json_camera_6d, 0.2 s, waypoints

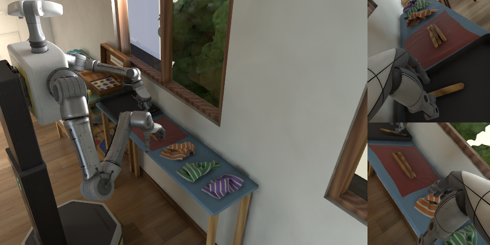R -156 101 1642, -3 83 56, 45 -49 75, 104, tips 9 -10 133, 25 112 135, 6 113 135, -11 113 131. L -253 -79 2076, -3 83 56, -67 -44 61, 14, tips 16 -29 122, 18 -72 123, 6 -47 80, -11 -43 71. Base. Camera 1137, 3 -83 -56
{"right": {"position": [-0.156, 0.101, 1.642], "rotation": [-0.895, -0.272, 0.354, 0.445, -0.488, 0.751], "gripper": 0.104, "thumb": [0.009, -0.010, 0.133], "index": [0.025, 0.112, 0.135], "middle": [0.006, 0.113, 0.135], "ring": [-0.011, 0.113, 0.131]}, "left": {"position": [-0.253, -0.079, 2.076], "rotation": [-0.746, 0.353, -0.565, -0.665, -0.435, 0.606], "gripper": 0.014, "thumb": [0.016, -0.029, 0.122], "index": [0.018, -0.072, 0.123], "middle": [0.006, -0.047, 0.080], "ring": [-0.011, -0.043, 0.071]}, "base": [0.000, 0.000, 0.000]}

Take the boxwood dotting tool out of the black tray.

{"right": {"position": [-0.156, 0.101, 1.642], "rotation": [-0.895, -0.271, 0.355, 0.445, -0.488, 0.751], "gripper": 0.104, "thumb": [0.009, -0.010, 0.133], "index": [0.025, 0.112, 0.135], "middle": [0.007, 0.113, 0.135], "ring": [-0.011, 0.113, 0.131]}, "left": {"position": [-0.252, -0.077, 2.080], "rotation": [-0.798, 0.315, -0.514, -0.602, -0.463, 0.651], "gripper": 0.013, "thumb": [0.016, -0.029, 0.122], "index": [0.018, -0.072, 0.123], "middle": [0.006, -0.047, 0.080], "ring": [-0.011, -0.043, 0.072]}, "base": [0.000, 0.000, 0.000]}
